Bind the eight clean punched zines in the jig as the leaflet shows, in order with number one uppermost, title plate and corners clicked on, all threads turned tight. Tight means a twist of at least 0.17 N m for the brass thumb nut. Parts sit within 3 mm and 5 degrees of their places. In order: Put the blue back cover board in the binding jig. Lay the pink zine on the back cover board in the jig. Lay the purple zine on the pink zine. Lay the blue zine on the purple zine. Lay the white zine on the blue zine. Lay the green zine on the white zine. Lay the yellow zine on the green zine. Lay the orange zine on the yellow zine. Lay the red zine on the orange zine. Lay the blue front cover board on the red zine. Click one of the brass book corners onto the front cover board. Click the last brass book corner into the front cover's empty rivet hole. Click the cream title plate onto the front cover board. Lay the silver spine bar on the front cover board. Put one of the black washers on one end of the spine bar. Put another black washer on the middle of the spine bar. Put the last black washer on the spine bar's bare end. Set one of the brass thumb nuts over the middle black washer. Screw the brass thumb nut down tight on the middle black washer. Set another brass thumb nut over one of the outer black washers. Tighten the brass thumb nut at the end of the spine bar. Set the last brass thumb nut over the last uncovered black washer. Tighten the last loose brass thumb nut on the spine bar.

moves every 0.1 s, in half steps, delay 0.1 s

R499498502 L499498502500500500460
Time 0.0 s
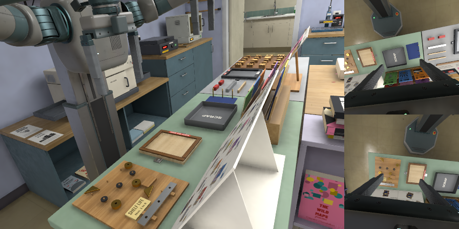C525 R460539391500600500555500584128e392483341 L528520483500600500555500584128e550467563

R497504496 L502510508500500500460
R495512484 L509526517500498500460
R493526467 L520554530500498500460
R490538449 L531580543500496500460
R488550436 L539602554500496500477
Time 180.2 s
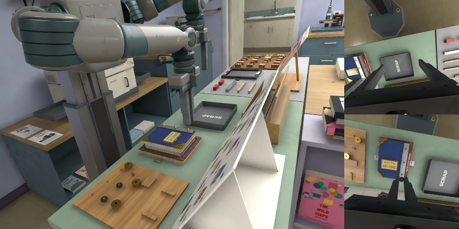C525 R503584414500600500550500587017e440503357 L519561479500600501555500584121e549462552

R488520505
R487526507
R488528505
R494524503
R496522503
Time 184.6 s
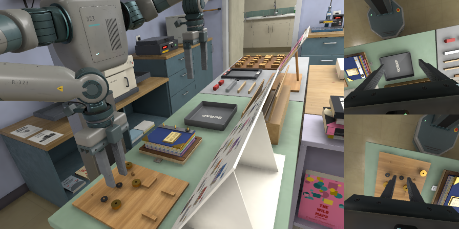C525 R449597364500600500547500588038e371504341 L519561479500600501555499584121e549462552

hold
hold
R502496505
hold
hold
R501498503
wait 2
R497508501500500500492
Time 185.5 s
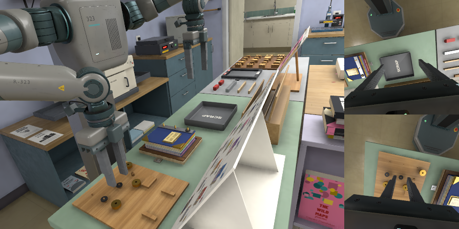C525 R450597365500600500547500588038e372504341 L519561479500600501555499584121e549462552

R498516499
R498522499500498500500
R500524500
R500518500
R499514502
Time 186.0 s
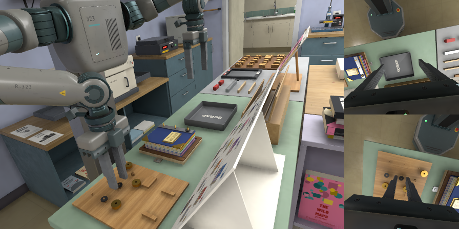C525 R450600364500600500547500588030e373506341 L519561479500600501555499584121e549462552

hold
hold
hold
R499498502500500500470
hold
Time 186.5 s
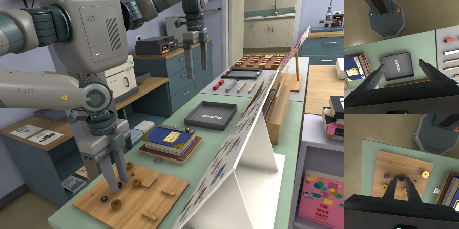C525 R450602364500600500547500588028e373506341 L519561479500600501555499584121e549462552

hold
hold
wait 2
R499482502
R500464504
R508446514
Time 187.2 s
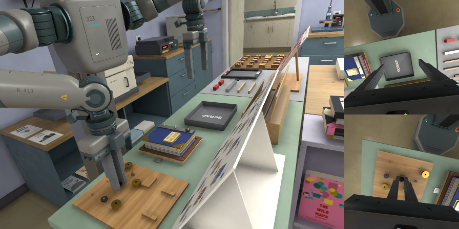C525 R450600364500600500547500588017e372506341 L519561479500600501555499584121e549462552

R519438531
R540444556500502500500e558480495
R558452581
R573460598
R580464607500502500500
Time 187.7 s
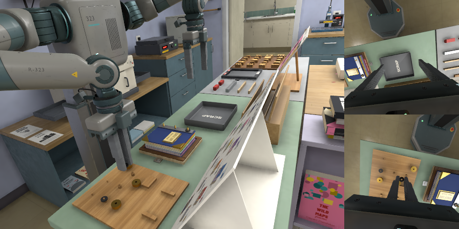C525 R458590375500600500547500588017e383503340 L519561479500600501555499584121e549462552

R584468613500502500500
R583474615500502500500e642500520
R583478615500502500500e646500529
R583482615e644496534
R585484614
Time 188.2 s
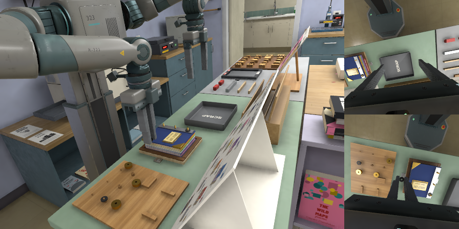C525 R475585397499600500549501587017e411502344 L519561479500600501555499584121e549462551

R584486613501502498500
R579486608
R569488598501502498500
R551496572
R531504547500502500500
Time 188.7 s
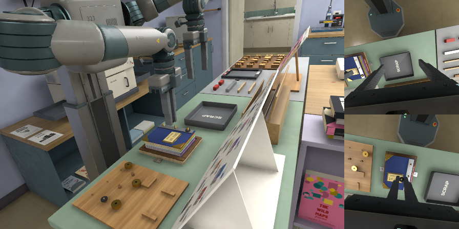C525 R490583417500600500550500587017e435503354 L519561479500600501555499584121e549462552

R514506524
R504504509
R501500503501500498500
hold
hold
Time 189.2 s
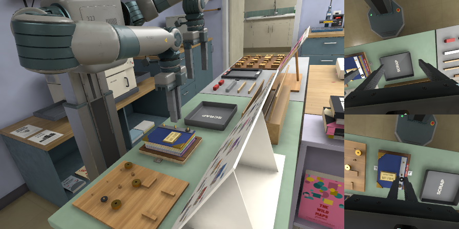C525 R492584420500600500550500586017e438504356 L519561479500600501555499584121e549462552

hold
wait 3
R497500498
hold
R497500498
hold
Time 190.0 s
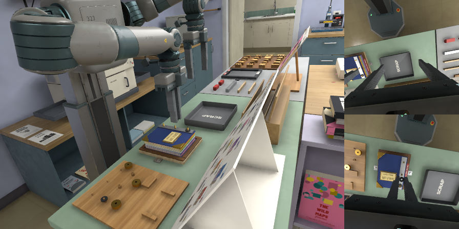C525 R492584420500600500550500586017e438504356 L519561479500600501555500584121e549462552

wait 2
R495504502
R491510504
R488520505
R487526507
R490526506
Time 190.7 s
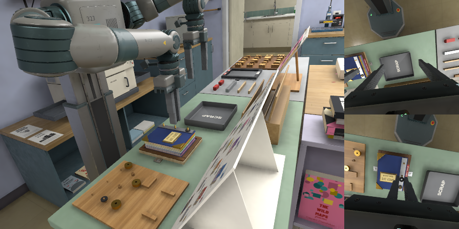C525 R491587420500600500550500586017e437506356 L519561479500600501555500584121e549462552

R494524503
R496520503e502506501
R497520501e502504501
R497516501e502504501
R498514499e503510504
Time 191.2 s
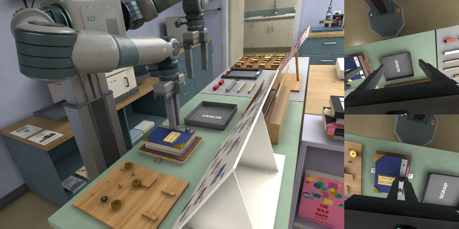C525 R490591421500600500550500586017e437508356 L519561479500600501555500584121e549462552

hold
hold
R497500501
hold
hold
R497498501500500500510
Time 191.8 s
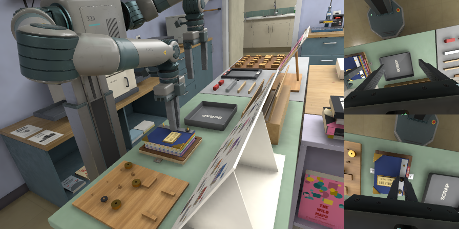C525 R490592421500600500550500586017e437509356 L519561479500600501555500584121e549462552

R497498501500500500508
hold
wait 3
R497474498
R490454490
R474454465
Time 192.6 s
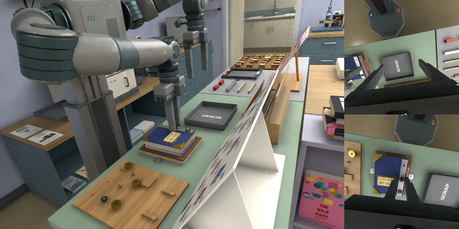C525 R490591420500600500550500586025e437507356 L519561479500600501555500584121e549462552

R453470440
R433490410500498500500
R421498392500498500513
R415502382e364488449
R411502380499498502500e358486455
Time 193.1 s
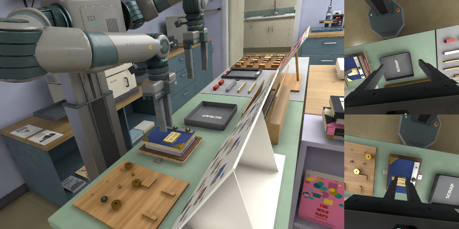C525 R480586406500600500550500587038e417504346 L519561479500600501555500584121e549462552

R411502380e354486462
R411502380e354488471
R411502380500498500500e353486480
R411502380
R410502379
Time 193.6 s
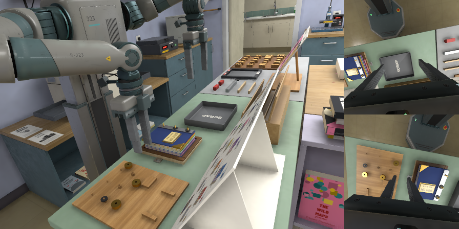C525 R463587381500600501548499587038e387501340 L519561479500600501555500584121e549462552

R410502381497498501500
R415504386
R423508395497498501500
R440524419
R458538444
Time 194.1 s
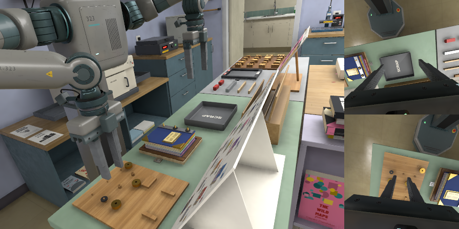C525 R446589358500600500547500588038e363501342 L519561479500600501555499584121e549462552

R477546471
R491542488
R497528498
hold
hold
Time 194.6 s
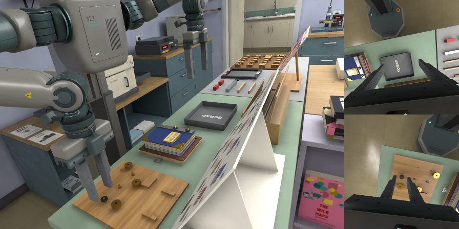C525 R442597353500600500547500588038e362503342 L519561479500600501555499584121e549462552

hold
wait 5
R501496503
hold
hold
R501506503500500500492e513498498
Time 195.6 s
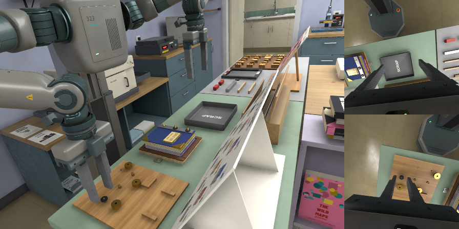C525 R442597353500600500547500588038e362503342 L519561479500600501555499584121e549462552

R501514503
R500522504
R500522504
R498520503
R499514502
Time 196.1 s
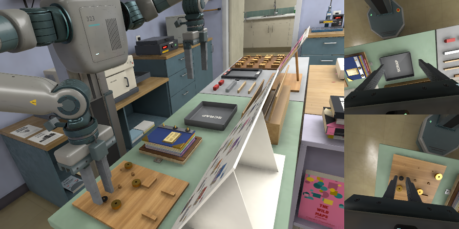C525 R442601353500600500547500588030e363504342 L519561479500600501555499584121e549462552

hold
hold
hold
R498498503500498500470
hold
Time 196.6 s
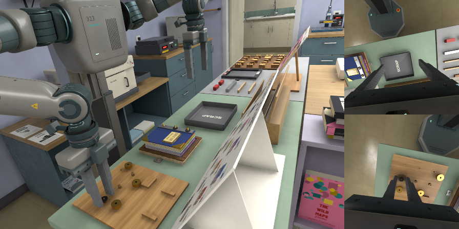C525 R442602353500600500547500588029e363504342 L519561479500600501555499584121e549462552

hold
hold
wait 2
R501480503
R502464505
R509446517
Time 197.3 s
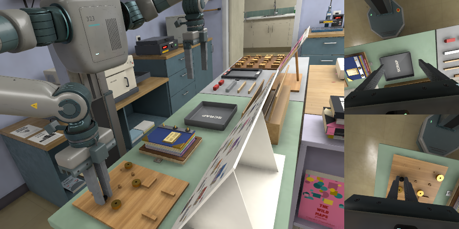C525 R442600353500600500546500589017e363504342 L519561479500600501555499584121e549462552

R517440535500502500500
R533444564
R547454593e568490490
R558462615e589492488
R563468625502502501500e611494491
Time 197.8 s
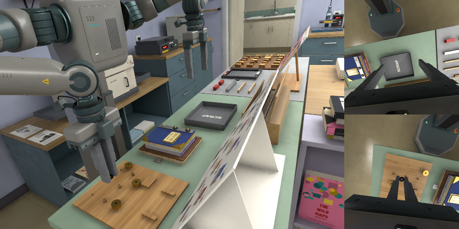C525 R449590365500600500547500588017e370501341 L519561479500600501555499584121e549462552

R564470627
R564474627
R564478627500502500500
R565482630
R565484630e646504522
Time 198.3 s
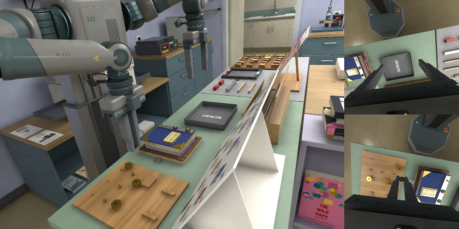C525 R462585390500600500548501587017e395502341 L519561479500600501555499584121e549462552

R565486630503502499500
R565486630
R566486628501502498500
R562488624500502500500
R555490611
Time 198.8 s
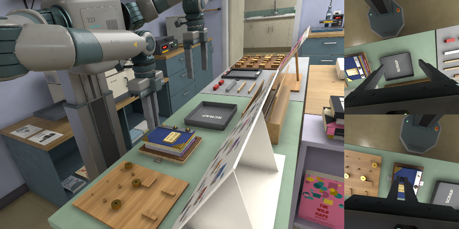C525 R476583415500600500550500587017e425503349 L519561479500600501555499584121e549462552

R540498584
R525504553
R510506526
hold
R498500503501500498500
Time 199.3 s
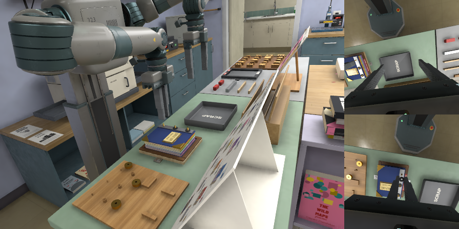C525 R481583427500600500550500587017e437505355 L519561479500600501555499584121e549462552

hold
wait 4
R498500499
R497500498
hold
hold
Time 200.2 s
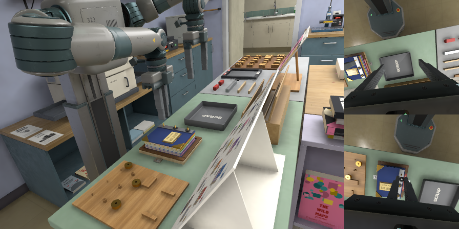C525 R481584426500600500550500587017e437505355 L519561479500600501555500584121e549463552

hold
R495506502
R492512502
R489522503
R489528503
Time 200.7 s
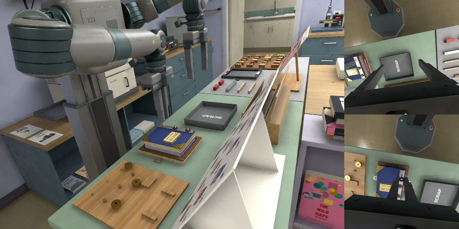C525 R480585426500600500550500587017e436506355 L519561479500600501555500584121e549463552

R492528502
R492526502
R496522503
R497520501
R497516501
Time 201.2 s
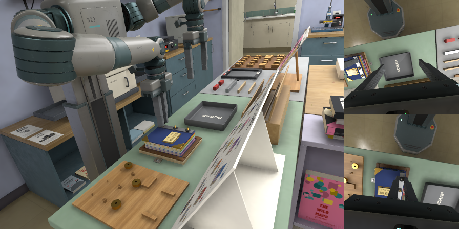C525 R479590427500600500550500587017e436510355 L519561479500600501555500584121e549462552

R497514501
hold
hold
hold
hold
R498500499500500500510
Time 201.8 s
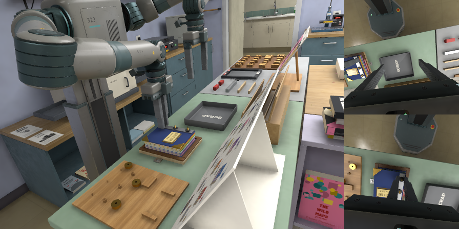C525 R479592427500600500550500587017e436511355 L519561479500600501555500584121e549463552

R498500499500500500508
hold
R497498501
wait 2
R497474496500498500500
R493454487500490500500
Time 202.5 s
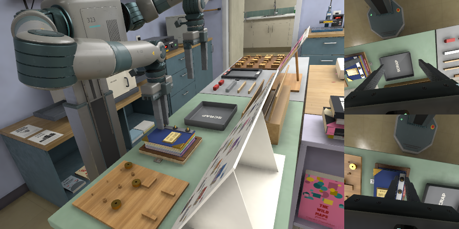C525 R479592427500600500550500587025e436511355 L519561479500600501555499584121e549463552

R484454459500470500500
R471472429500446500500
R460490395500422500500e396468449
R451500374500408500519e374468446
R449502366500400500500
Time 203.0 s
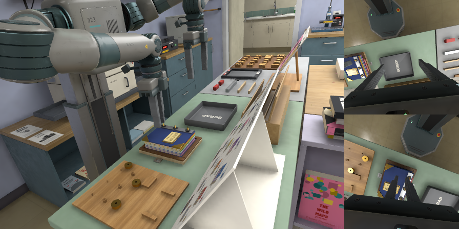C525 R475587415500600500522500598025e421504348 L519561479500600501555500584121e549462552

R448502363500398500500
R449502366498398499500
R450502364498398499500
R450502364498398499500
R449502366498396499500
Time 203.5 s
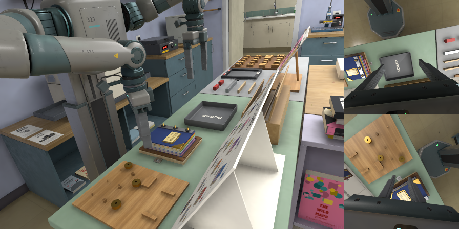C525 R465587388500600501454499589044e394500341 L519561479500600501555500584121e549462552

R449502366498396499500e400484495
R449502366498398499500
R450504367498400499500
R452506372498402499500
R459518393497418501500
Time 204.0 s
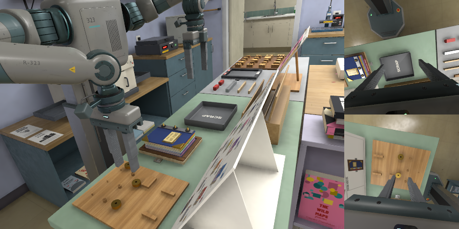C525 R456588361500600501408500538044e374498340 L519561479500600501555499584121e549463552

R470534422497440501500
R481544455497464501500
R491546479498482499500
R497534494498492499500
hold
